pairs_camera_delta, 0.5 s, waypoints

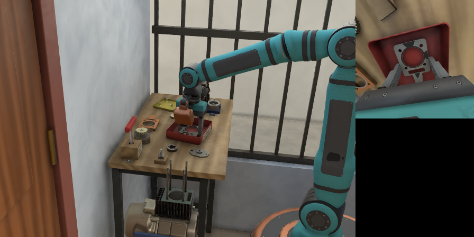R 49 43 1557, -3 91 42, 93 18 -32, 71. Base. Camera 712, 3 -91 -42

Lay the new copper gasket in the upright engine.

position x=+0 y=-23 z=-11 rotation rx=-0.1 ry=+0.3 rz=+0.0 grip=+13 | base forward=+0 left=+0 turn_left=+0.0
